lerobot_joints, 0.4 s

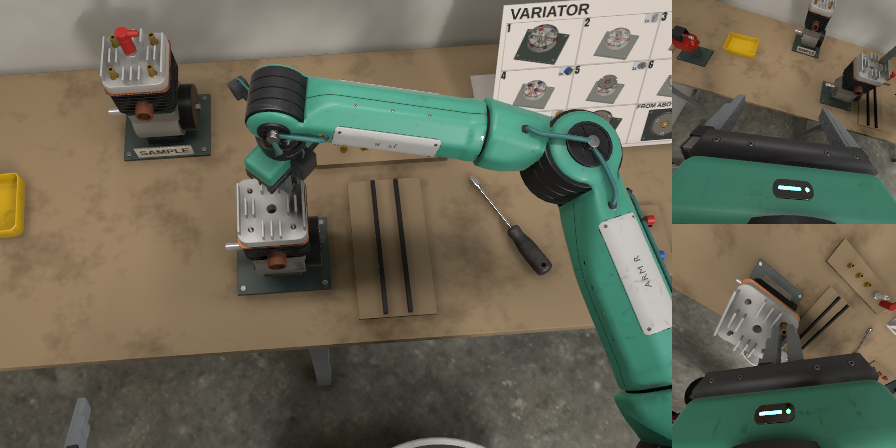R joints 101 19 -87 71 -82 99 35, 688 -77 249, -1 1 -100, 30 -95 -1, 9. L joints 50 58 -6 124 -105 95 20, 546 352 363, 72 -29 -64, -38 -93 -1, 110. Torso joints 556. Base. Camera 305 87 1113, 31 -20 -93, -55 -83 -1
{"right_j1.pos": 100.5, "right_j2.pos": 18.6, "right_j3.pos": -87.2, "right_j4.pos": 70.6, "right_j5.pos": -82.0, "right_j6.pos": 99.0, "right_j7.pos": 35.3, "right_grip.pos": 8, "left_j1.pos": 50.3, "left_j2.pos": 58.3, "left_j3.pos": -5.9, "left_j4.pos": 124.1, "left_j5.pos": -104.8, "left_j6.pos": 94.9, "left_j7.pos": 20.0, "left_grip.pos": 100, "t1.pos": 555.5, "forward.pos": 0.0, "left.pos": 0.0, "turn_left.pos": 0.0}

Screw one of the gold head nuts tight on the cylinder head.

{"right_j1.pos": 101.7, "right_j2.pos": 18.6, "right_j3.pos": -89.1, "right_j4.pos": 70.7, "right_j5.pos": -80.9, "right_j6.pos": 97.7, "right_j7.pos": 90.7, "right_grip.pos": 0, "left_j1.pos": 50.3, "left_j2.pos": 58.3, "left_j3.pos": -5.9, "left_j4.pos": 124.0, "left_j5.pos": -104.9, "left_j6.pos": 94.9, "left_j7.pos": 20.0, "left_grip.pos": 100, "t1.pos": 555.5, "forward.pos": 0.0, "left.pos": -0.1, "turn_left.pos": 0.0}
